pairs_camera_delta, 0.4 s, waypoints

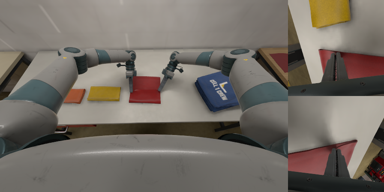R 127 -53 810, -38 82 43, -2 46 -89, 2. L -102 -44 808, -1 89 46, 1 -46 89, 4. Base. Head 0 62. Camera 1546, 0 -47 -89

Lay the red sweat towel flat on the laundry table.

R: position x=+0 y=+0 z=+0 rotation rx=-0.1 ry=+0.0 rz=+0.0 grip=+16 | L: position x=-1 y=+0 z=+0 rotation rx=-0.1 ry=+0.0 rz=+0.0 grip=+21 | base forward=+0 left=+0 turn_left=+0.0
